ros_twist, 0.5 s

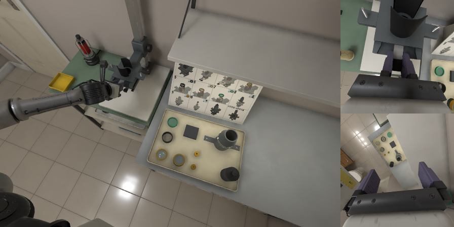R 554 18 711, 6 15 -99, 97 -23 2, 94. L 499 418 191, 71 6 -71, 8 -100 0, 22. Base. Head 24 66. Camera 214 24 817, 37 17 -91, 41 -91 0

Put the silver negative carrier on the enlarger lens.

right_twist: {linear: {x: 0.000, y: 0.000, z: 0.000}, angular: {x: 0.00, y: 0.00, z: 0.00}}
right_gripper: {position: 0.094}
left_twist: {linear: {x: 0.010, y: 0.000, z: 0.000}, angular: {x: 0.00, y: 0.01, z: 0.00}}
left_gripper: {position: 0.034}
cmd_vel: {linear: {x: 0.000, y: 0.000}, angular: {z: 0.000}}
head: {pan: 0.00, tilt: 0.00}
